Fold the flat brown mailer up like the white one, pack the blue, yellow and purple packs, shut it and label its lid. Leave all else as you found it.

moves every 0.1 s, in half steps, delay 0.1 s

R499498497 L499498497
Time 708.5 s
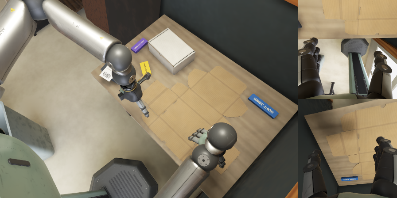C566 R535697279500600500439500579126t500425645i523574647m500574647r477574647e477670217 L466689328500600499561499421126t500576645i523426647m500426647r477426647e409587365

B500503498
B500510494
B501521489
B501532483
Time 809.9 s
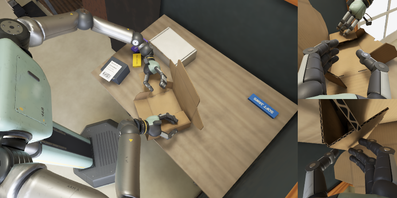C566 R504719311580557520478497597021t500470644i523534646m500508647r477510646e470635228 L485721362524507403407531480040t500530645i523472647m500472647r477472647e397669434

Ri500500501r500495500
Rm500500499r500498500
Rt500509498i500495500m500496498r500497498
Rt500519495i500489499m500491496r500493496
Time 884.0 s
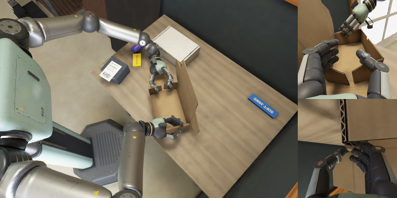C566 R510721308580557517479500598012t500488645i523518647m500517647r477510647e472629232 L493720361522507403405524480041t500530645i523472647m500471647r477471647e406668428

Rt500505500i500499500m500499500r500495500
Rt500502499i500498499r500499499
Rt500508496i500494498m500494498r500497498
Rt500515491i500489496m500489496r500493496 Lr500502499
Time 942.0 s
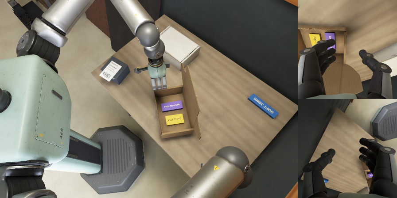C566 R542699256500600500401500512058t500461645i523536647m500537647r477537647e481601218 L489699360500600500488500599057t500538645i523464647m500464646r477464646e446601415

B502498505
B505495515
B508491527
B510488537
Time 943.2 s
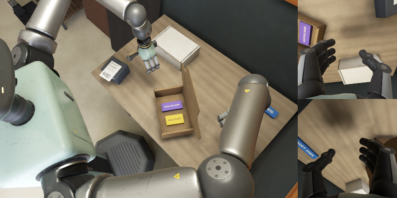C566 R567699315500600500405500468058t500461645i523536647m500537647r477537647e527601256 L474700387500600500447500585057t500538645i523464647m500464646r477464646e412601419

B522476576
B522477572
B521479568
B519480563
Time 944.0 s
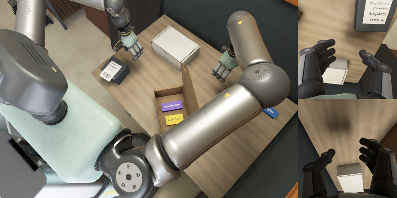C566 R566699371500600500423500436058t500461645i523536647m500537647r477537647e551601301 L453699404500600500420500560057t500538645i523464647m500464646r477464646e384601411

B505495516
hold
hold
hold
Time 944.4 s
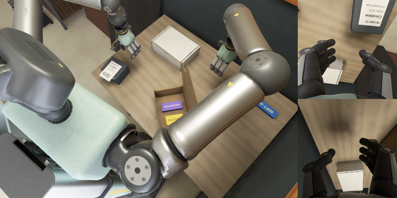C566 R565699375500600500425500434058t500461645i523536647m500537647r477537647e552601305 L452700405500600500418500557057t500538645i523464647m500464646r477464646e382601410

hold
hold
hold
R499504499 L499504499
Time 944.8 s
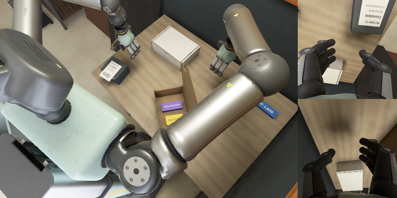C566 R565699375500600500425500434058t500461645i523536647m500537647r477537647e552601305 L452699405500600500418500557057t500538645i523464647m500464646r477464646e382601410

R497518497e497522506 L499518499e504520502
R497532497e497538506 L499534499e504536502
R500540497e497546506 L500540497e504544502
R501534499e497540506 L500534497e503538500
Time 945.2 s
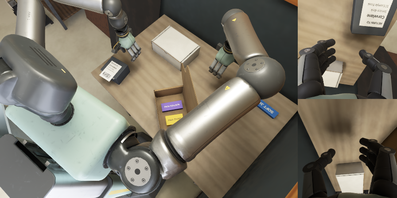C566 R564706375500600500425500434058t500461645i523536647m500537647r477537647e552607305 L452706405500600500418500557057t500538645i523464647m500464646r477464646e382607410

R500522497e497530506 L499522499e501528499
hold
hold
R497498497 L499498496
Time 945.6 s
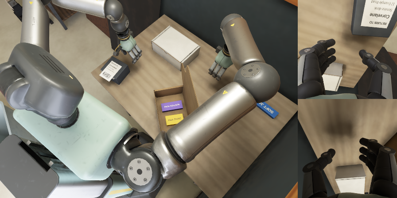C566 R565708375500600500425500434058t500461645i523536647m500537647r477537647e552610305 L452709405500600500418500557057t500538645i523464647m500464646r477464646e382611410

hold
hold
R522500482
R549500465e518512478
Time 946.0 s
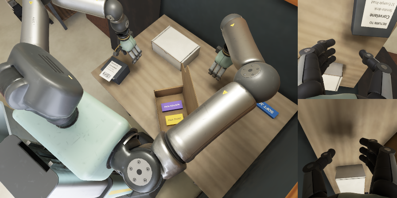C566 R566709374500600500425500434058t500461645i523536647m500537647r477537647e553610304 L452709405500600500418500557057t500538645i523464647m500464646r477464646e382611410

R575500448e528522465
R591504436e526518464
R601504429
R602502431
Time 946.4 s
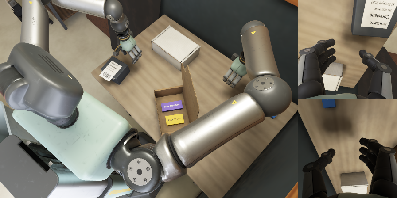C566 R586710361500600500425500434058t500461645i523536647m500537647r477537647e559613294 L452709405500600500418500557057t500538645i523464647m500464646r477464646e382611410

R599500430e518524475
R598502432
R597506433
R592510437
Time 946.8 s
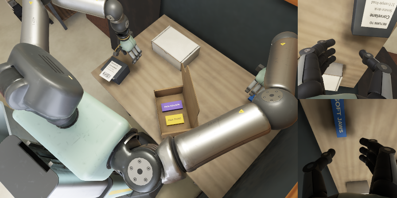C566 R608711346499600500425500434058t500461645i523536647m500537647r477537647e562618290 L452709405500600500418500557057t500538645i523464647m500464646r477464646e382611410

R566534454e502548517
R536560471e502564520
R513562488499498499500e501558521
R502546496e498542518
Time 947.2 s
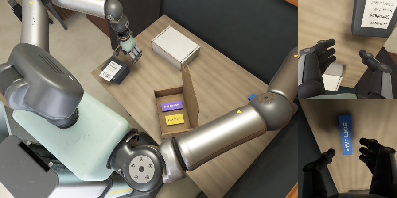C566 R619721339500600500425500433058t500461645i523536647m500537647r477537647e563628292 L452709405500600500418500557057t500538645i523464647m500464646r477464646e382611410

R496524498
hold
hold
hold
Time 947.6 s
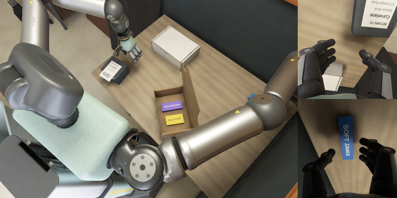C566 R619725339500600500426500433058t500461645i523536647m500537647r477537647e563631293 L452709405500600500418500557057t500538645i523464647m500464646r477464646e382611410

hold
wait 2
R493496498
hold
hold
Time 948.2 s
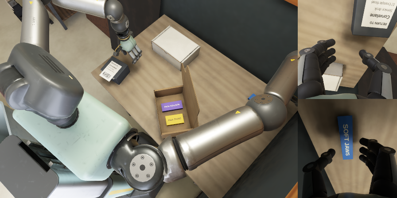C566 R619724339500600500426500433058t500461645i523536647m500537647r477537647e563631292 L452709405500600500418500557057t500538645i523464647m500464646r477464646e382611410

hold
R500520500500502500500
R503542500500504500500
R500554497
R497552497
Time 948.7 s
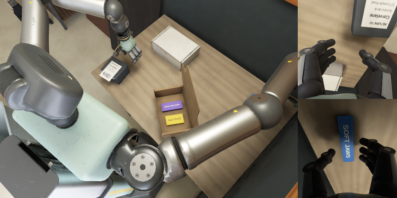C566 R619731339500600499424500435058t500461645i523536647m500537647r477537647e561637295 L452709405500600500418500557057t500538645i523464647m500464646r477464646e382611410

R497542497
R497528497
R496512498
hold
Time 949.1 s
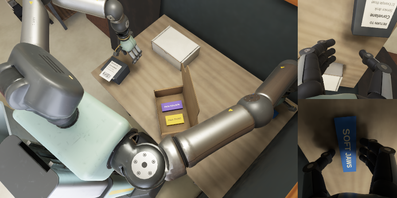C566 R620739339500600499424500434058t500461645i523537647m500537647r477537647e560642297 L452709405500600500418500557057t500538645i523464647m500464646r477464646e382611410

hold
hold
Rt500504500i500496500m500496500r500496500
Rt500505500i500495500m500495500r500495500
hold
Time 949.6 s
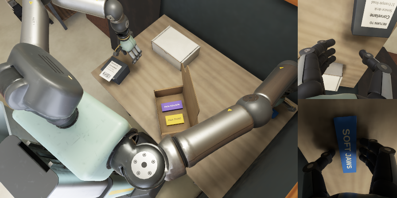C566 R620739339500600499424500434054t500463645i523535647m500535647r477535647e560642297 L452709405500600500418500557057t500538645i523464647m500464646r477464646e382611410

Rt500505500i500495500m500495500r500495500
Rt500505500i500495500m500495500r500495500
Rt500505500i500495500m500495500r500495500
Rt500505500i500494500m500495500r500495500
